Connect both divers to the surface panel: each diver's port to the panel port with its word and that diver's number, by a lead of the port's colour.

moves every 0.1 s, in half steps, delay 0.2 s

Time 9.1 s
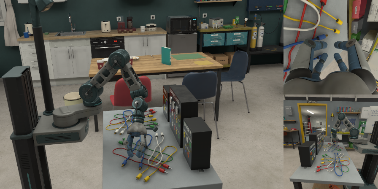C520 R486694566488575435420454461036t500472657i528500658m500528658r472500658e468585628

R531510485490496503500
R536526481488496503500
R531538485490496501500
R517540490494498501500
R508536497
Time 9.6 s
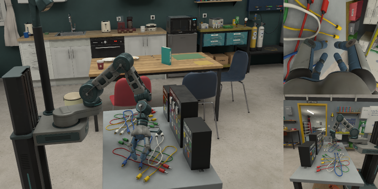C520 R492698563488571431422450462036t500472657i528500658m500528658r472500658e474590628

R502524498
R500516500
R500510500
R500506500
R500506500
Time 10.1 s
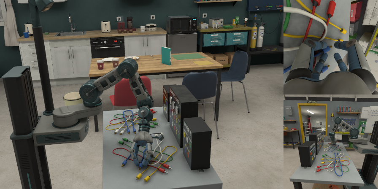C520 R494705562488570429422449463036t500472657i528500658m500528658r472500658e479598627

R500510500
R500512500t500499500
R500512500
R498512500t500497501r497500501
Rt500496502r496500502
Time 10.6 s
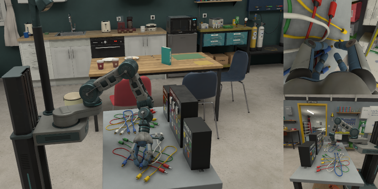C520 R494705562489570429422450463034t500474657i528500658m500528658r474500657e480599627

Rt500495502r495500502
R498510500500500502500r494500502
Rt500494502
Rr493500503
R498506498t500493503r492500503
R496502496500498502500t500501502i494500500m500494500r495500502
R496504498t500509501i488500500m500488500r497500501
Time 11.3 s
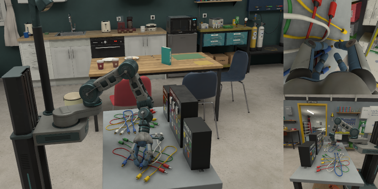C520 R494706562489569429422450463034t500475656i528500658m500528658r475500656e480599627

R498508500t500502499i496500498m500496498r503500499
R498510502t500508496i487500494m500487494r515500495
Rt500514493i481500490m500481490r524500491
R500508502t500516493i479500489m500479489r525500489
R500508502i486500493m500486493
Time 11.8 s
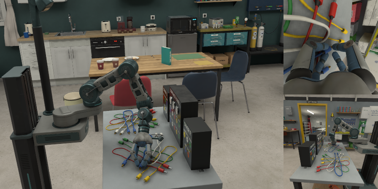C520 R494706562489569429422449463019t500478656i517500655m500517655r478500656e480599627

R500508500
hold
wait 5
R502494502504498502500t500516492i488500493m500488493r525500487
R505478508508496501500
R508462519510488503500t500514494i491500495m500491495r523500489
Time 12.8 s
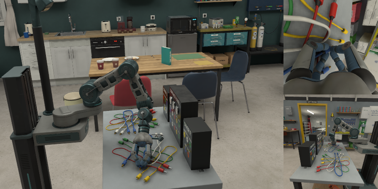C520 R494706562489569429422449463011t500479657i510500652m500510652r479500656e480599627

R513452531513476507500t500509497i498500499m500498499r515500494
R520454544515460513500t500508497i499500500m500499500r514500495
R523460552518448517500t500510496i496500498m500496498r517500493
R526464562516438517500t500512494i493500496m500493496r520500490
R526468566514432517500t500514493i490500494m500490494r522500488
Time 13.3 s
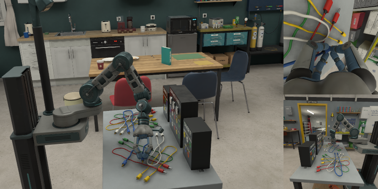C520 R497697569497576435433450445013t500479657i511500653m500511653r478500658e471587629

R524474568514430517500t500515492i488500493m500488493r524500487
R522480570511428515500t500517491i487500491m500487491r526500485
R520482570511428513500i487500492m500487492
R521484574511428511500t500516492
R521486578509428509500
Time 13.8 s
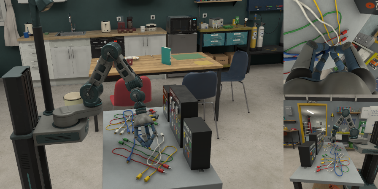C520 R504690587521584451487452413011t500480657i510500652m500510652r479500657e456574633

R521490582507428507500e460486504
R520492589506430503500e467492513
R519494597506434501500e474496520
R520496607508444497500e483500530
R518500613509454493500e489506539
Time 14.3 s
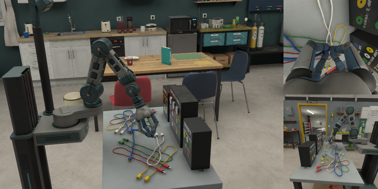C520 R510686606537589474542459419011t500480657i509500652m500509652r479500657e444569634

R517504619511472487500e492510551
R515508623511486483500e497514554
R515514623512494481500
R519520619514496479500
R525524604514498475500
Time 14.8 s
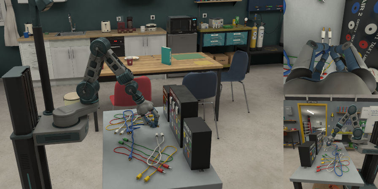C520 R515687640551586499568459439011t500480657i509500652m500509652r479500657e442571646

R532524588510498473500
R537520555508498475500
R537516529504500482500
R533508509503500490500
R524502504
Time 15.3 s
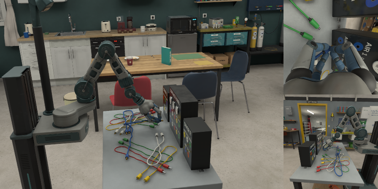C520 R523692665568573509561451437011t500480657i509500652m500509652r479500657e450578657

R516500499500500498500t500514494i491500495m500491495r523500488
R510500499t500509496i498500499m500498499r516500493
Rt500507497i501500500m500501500r513500494
R502500500
hold
